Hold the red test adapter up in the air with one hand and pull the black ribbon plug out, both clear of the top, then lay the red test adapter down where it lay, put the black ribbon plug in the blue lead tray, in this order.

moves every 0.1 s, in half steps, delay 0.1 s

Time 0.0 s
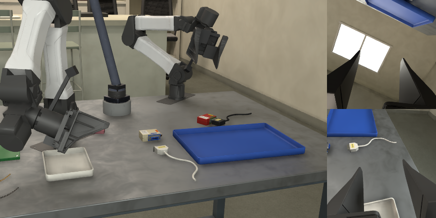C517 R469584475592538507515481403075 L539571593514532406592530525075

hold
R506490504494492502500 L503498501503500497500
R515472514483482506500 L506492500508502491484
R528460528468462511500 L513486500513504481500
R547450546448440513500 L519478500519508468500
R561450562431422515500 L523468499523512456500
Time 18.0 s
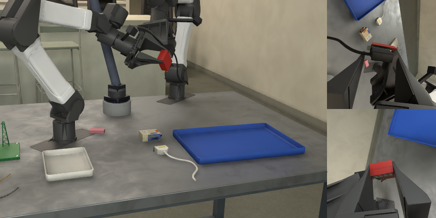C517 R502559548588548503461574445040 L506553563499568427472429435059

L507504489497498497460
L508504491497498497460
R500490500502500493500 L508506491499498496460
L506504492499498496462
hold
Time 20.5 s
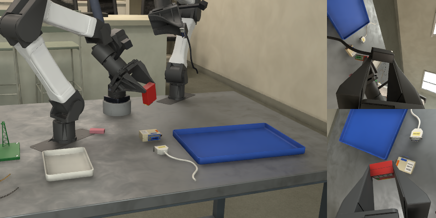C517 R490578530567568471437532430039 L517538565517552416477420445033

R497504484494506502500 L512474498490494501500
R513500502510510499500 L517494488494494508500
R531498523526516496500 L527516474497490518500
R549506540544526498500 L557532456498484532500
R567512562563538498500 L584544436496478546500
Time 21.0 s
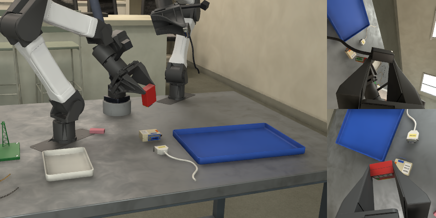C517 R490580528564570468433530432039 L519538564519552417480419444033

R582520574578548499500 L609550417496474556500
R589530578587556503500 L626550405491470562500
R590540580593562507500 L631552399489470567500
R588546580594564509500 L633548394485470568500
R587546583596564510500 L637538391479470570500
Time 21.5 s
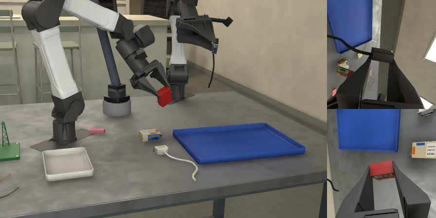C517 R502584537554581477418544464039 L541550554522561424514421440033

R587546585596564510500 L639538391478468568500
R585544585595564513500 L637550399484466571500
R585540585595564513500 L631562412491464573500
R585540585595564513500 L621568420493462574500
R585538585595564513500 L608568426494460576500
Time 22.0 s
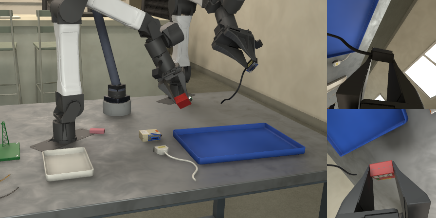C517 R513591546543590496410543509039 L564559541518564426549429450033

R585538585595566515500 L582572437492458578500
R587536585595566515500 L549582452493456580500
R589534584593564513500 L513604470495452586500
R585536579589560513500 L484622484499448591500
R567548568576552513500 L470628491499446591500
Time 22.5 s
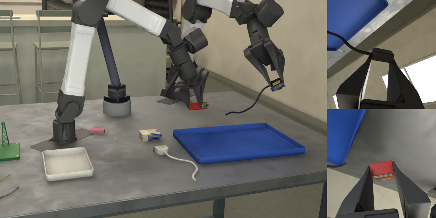C517 R526600556537589525420517558039 L581573531510567427584455469033

R546562554561542513500 L468622492497446587500
R529568543545530508500 L473606494498452577500
R517572532 L480586496498460564500
R505570522 L487556494
R505560515 L493532492
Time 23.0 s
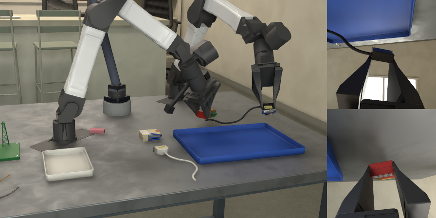C517 R531609563539583540433495574039 L577590531500571430599493493033

R510540511
R514522510508504497536
hold
L499516498498498507500
hold
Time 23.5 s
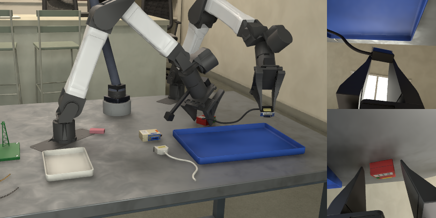C517 R532614564540581542435493575075 L576591530499569428600500498033

hold
R496518501
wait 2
R491498497 L501526497503492503500
R486476490501500504500 L501540497507486502500
R487448487501498502500 L497566497514478504500
R486418484502496499500 L495592497518472504500
R487382479501496496500 L493608498521472506500
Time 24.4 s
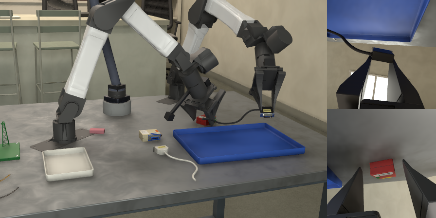C517 R532614564540582542435493576075 L576592530500570428600501501033

R490350476 L492614501519474506500
R494340458503500491500 L494602502
R492352433502506493500 L501584502
R492386395502512499500 L506562498
R492424361501518504500 L506546494
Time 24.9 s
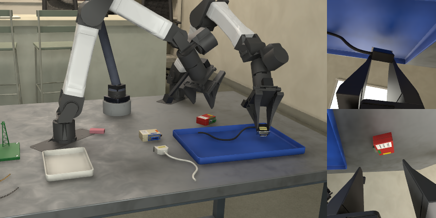C517 R532595560543580542435495576075 L574607531505577436599504512033

R494462337501522508500 L504534492
R499484327499524511500
R504486330501522508500 L499528498
R510478341501520504500
R513478369503514501500
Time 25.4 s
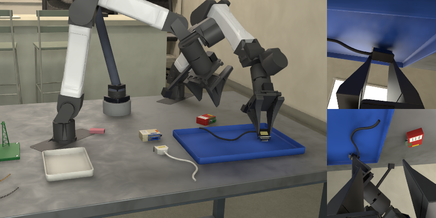C517 R533588533547582534449493586075 L575609530507576435599503514033

R509488400503508503500 L496528501504498501500
R501498441504502505500
R495504472 L497528503
hold
hold
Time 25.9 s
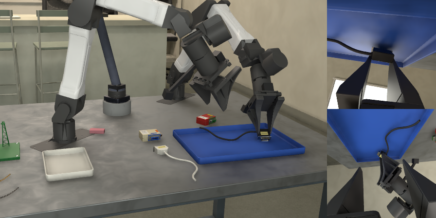C517 R535585514550581529457494590075 L575609530507575435599503514033

L498522501504498501521
L498516501502498499490
L496502508504498501460
L494486515504498501509
L497460516502500499500
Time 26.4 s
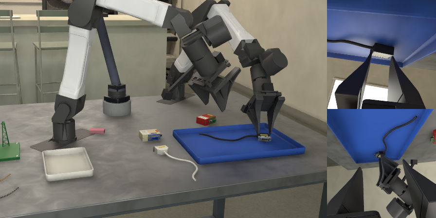C517 R534585514549581530457493590075 L575609530507575435599502514035

L502434518499500498500
L502402525497502499500
L501368527495504497521
L503340533
L503328539
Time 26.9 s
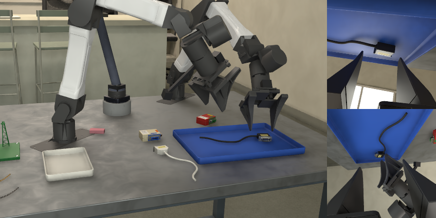C517 R534585514549581530457493590075 L575605533506577437599503514075

L497344543
L492376545
L487418538
hold
hold
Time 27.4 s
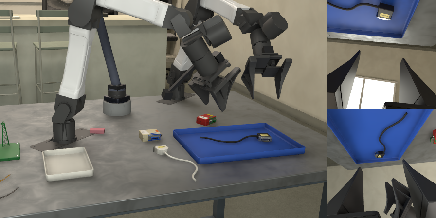C517 R534585514549581530457493590075 L576582537509573433599500514075

hold
hold
hold
L501476504
hold
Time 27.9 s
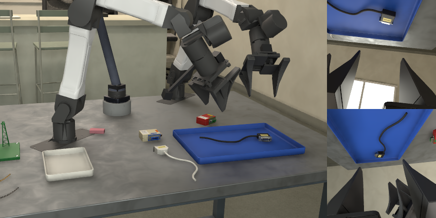C517 R534585514549581530457493590075 L574582540507576436599503513075

hold
hold
hold
hold
hold
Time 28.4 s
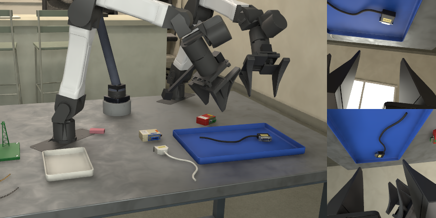C517 R534585514549581530457493590075 L574582540507576436599503513075

hold
hold
hold
hold
hold
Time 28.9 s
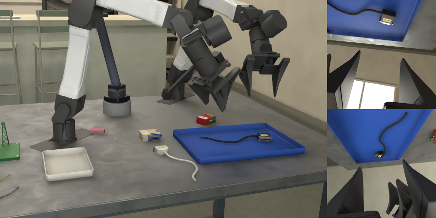C517 R534585514549581530457493590075 L574582540507576436599503513075

done
